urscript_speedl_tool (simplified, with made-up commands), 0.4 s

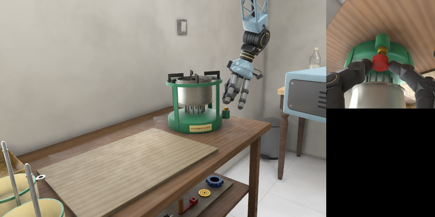R 274 240 1018, -42 91 -1, 1 0 -100, 27, tips 0 -27 175, 30 100 174, 0 24 178, -30 97 176. Camera 358, -2 26 97, 100 6 0

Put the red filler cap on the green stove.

speedl(in_tool([0.008, 0.007, 0.033, 0.00, 0.00, 0.00]), a=5)
rq_move(235)
set_thumb([0.000, 0.000, 0.000])
set_index([0.000, 0.003, -0.003])
set_middle([0.000, 0.000, 0.000])
set_ring([0.000, 0.007, -0.005])
